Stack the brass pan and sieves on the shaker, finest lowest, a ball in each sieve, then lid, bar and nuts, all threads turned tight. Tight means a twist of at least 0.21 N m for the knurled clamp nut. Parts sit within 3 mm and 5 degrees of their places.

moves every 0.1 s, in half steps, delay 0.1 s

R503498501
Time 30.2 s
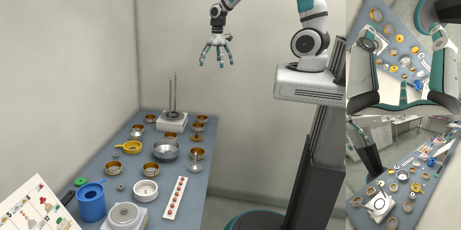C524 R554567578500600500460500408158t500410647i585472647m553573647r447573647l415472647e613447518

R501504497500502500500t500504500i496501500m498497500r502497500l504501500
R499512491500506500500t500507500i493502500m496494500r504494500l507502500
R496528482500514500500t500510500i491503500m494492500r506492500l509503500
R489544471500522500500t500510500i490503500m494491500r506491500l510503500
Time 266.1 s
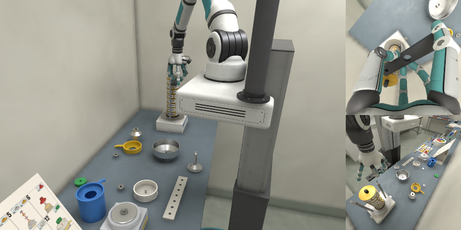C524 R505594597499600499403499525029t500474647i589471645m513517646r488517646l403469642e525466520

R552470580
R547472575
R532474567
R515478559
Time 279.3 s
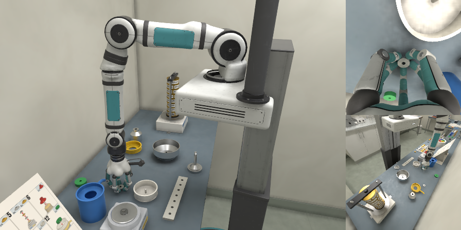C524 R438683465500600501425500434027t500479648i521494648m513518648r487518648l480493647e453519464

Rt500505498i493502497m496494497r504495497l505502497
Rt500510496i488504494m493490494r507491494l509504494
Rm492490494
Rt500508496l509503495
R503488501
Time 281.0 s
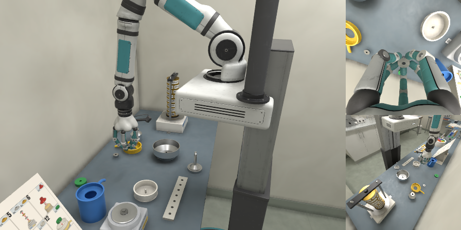C524 R448638489500600500436500423024t500481647i520494647m513517647r488517647l482494646e475475483

R536450591502482499500
R537450593500482500500
R538450592500482500500
R538450592502482499500
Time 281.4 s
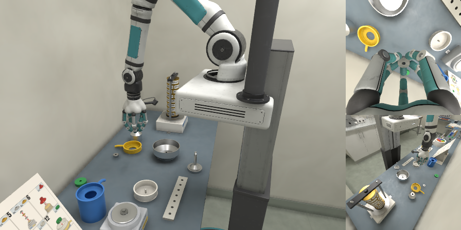C524 R454628506500600500445500416024t500481647i520494647m513517647r488517647l482494646e484469491

R537450593502482499500
R537450593500482500500
R536450591500482500500
R536450591502482499500
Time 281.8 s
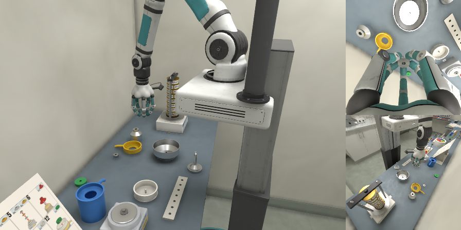C524 R462618526499600500457500410024t500481647i520494647m513517647r488517647l482494646e497463499

R537450593502484499500
R537450590502484499500
R537450590502482499500
R536448591500482500500
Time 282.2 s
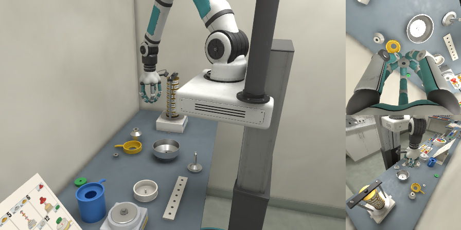C524 R469607546500600500469500405024t500481647i520494647m513517647r488517647l482494646e507460503

R536448591500482500500
R536450591502482499500
R537450590502484499500
R537452590500484500500
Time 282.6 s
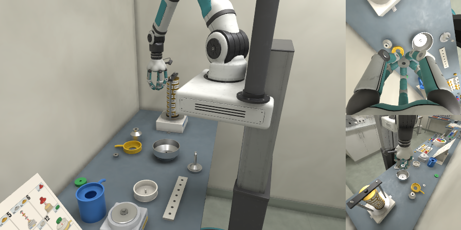C524 R477596566500600500482500402024t500481647i520494647m513517647r488517647l482494646e514459507

R538454592500484500500
R538464594502486499500
R539476596502490499500
R536492588500494500500
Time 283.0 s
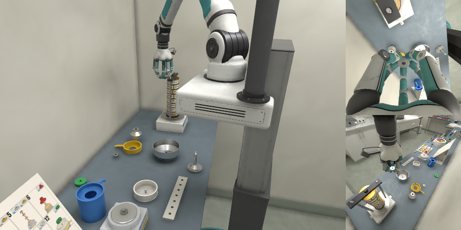C524 R486586589500600500495500400024t500481647i520494647m513517647r488517647l482494646e519463516

R531502577
R524504553
R515502531
R507500512
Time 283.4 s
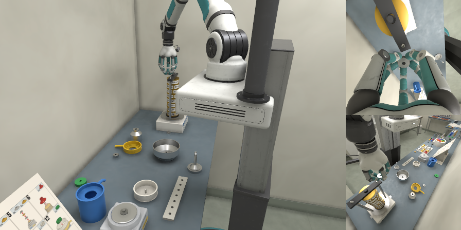C524 R492587604500600499496499400024t500481647i520494647m513517647r488517647l482494646e520470523

R503498501503498501500
R501498497
hold
hold
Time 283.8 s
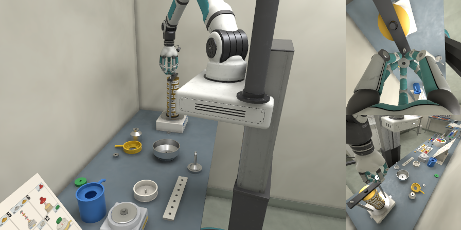C524 R492587605500600500497500400024t500481647i520494647m513517647r488517647l482494646e520470524

hold
Rt501511494m490487492r509489493l512504494
hold
hold
hold
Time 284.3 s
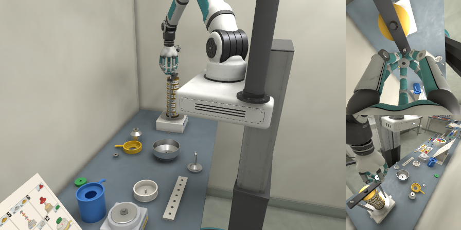C524 R492587605500600500497500400024t500481647i520494647m512517647r488517647l482494646e520470523

hold
R500496493
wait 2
R501498497
hold
R502498499
R507500503499502498500
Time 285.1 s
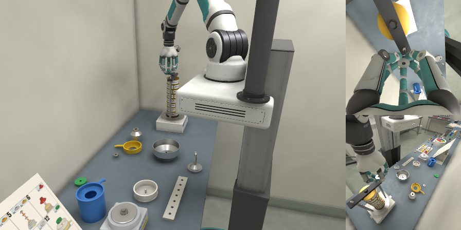C524 R492587605500600500497500400024t500481647i520494647m512517647r488517647l482494646e520470523

R511504507
R514508510501500497500
R514510510501500497500
R509512506
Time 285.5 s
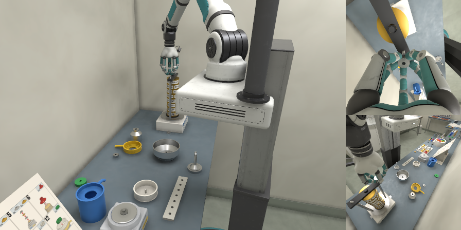C524 R494589607501600500497500400024t500481647i520494647m512517647r488517647l482494646e520472525

R503514501
R501512497
R501508497
R502508496
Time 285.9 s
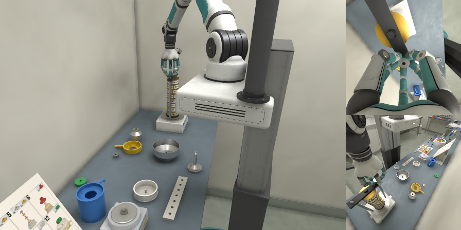C524 R494592608502600500496500400024t500481647i520494647m512517647r488517647l482494646e520473527

R502506496
R501502497
hold
hold
R501500497500546500500t501514493i480505488m487483488r513486490l516505491
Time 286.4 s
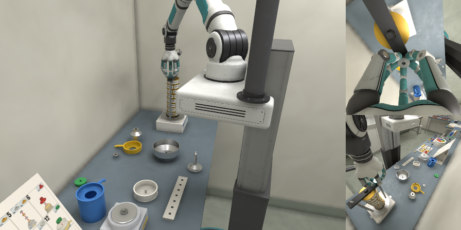C524 R494593608502600500496500400024t500481647i520494647m512517647r488517647l482494646e520474527

R502500496500590500500t501515492i479506487r513485489l517505490
R502500496500608500500t501515492m486483487
R502500496500610500500t501515492
R504498495500610500500
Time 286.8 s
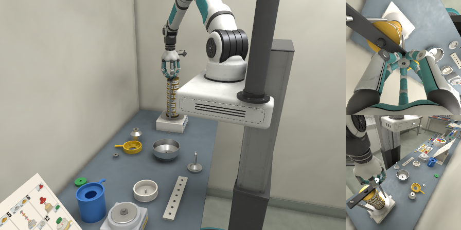C524 R495593608501600499447500416024t500481647i519494647m513516647r489517646l482494646e520474527

R504498495500608500500
R503498493498608501500
R503498493498610501500
R501498494500610500500
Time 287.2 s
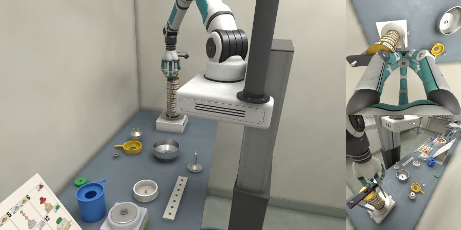C524 R495593608500600498400499491024t500481647i519494646m512516647r488517646l482494646e521474528

R500498493500610500500
R500498493500608500500
R500498493500604500500
R500498493500604500500
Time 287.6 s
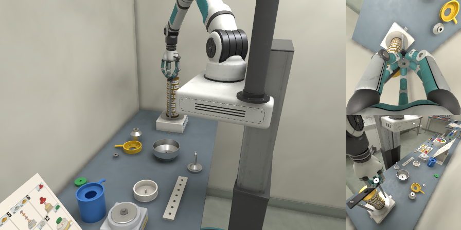C524 R495594608499600499419500558024t500481646i519495646m512517647r488517647l482494646e521474527

R500498493500604500500
R500498493498604501500
R499498494498604501500
R499498494500604500500
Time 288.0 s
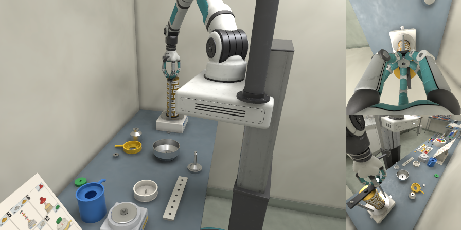C524 R495594607498600500483500598024t500482646i519495646m512517647r488517647l482495646e521473527

R499498494500604500500
R499498494500604500500
R497498495500604500500
R498498497500604500500
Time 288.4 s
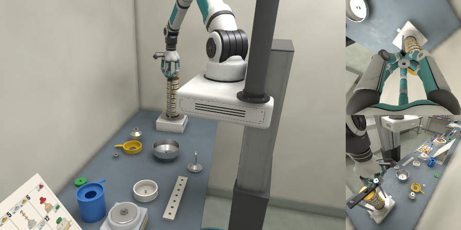C524 R495594607499600501557500582024t500482646i519495646m513517647r488517647l482495646e521473526

R498498497501604502500
R498498497501604502500
R498498497500604500500
R498498497500604500500
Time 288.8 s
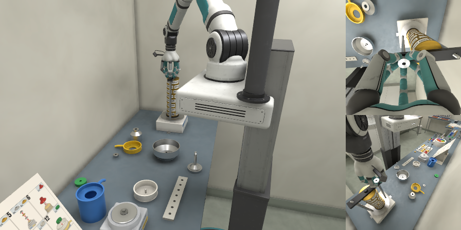C524 R494594607500600502600500509024t500482646i519495646m513517647r488517646l482495646e520473526

R499498498500604500500t501514492i479506488m485482487r513484489l517503491
R501498497500604500500
R501498497500604500500
R501498497500594500500
